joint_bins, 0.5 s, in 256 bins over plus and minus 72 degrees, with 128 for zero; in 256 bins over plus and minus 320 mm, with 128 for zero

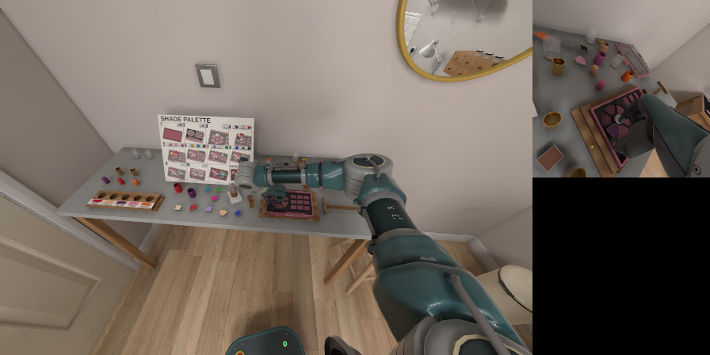R joints 76 28 -99 89 55 -103 141, 556 -144 42, 0 1 -100, 21 -98 -1, 17, tips 14 25 125, 15 69 125, 7 44 73, -10 41 66, -21 39 59. Torso joints 707. Base. Camera 133 -20 630, 68 -15 -72, -22 -98 0

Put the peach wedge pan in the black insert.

129 129 129 130 129 126 127 44 128 128 128 128 128 128 128 128 129 128 128 128 128 128 128 128 128 128 128
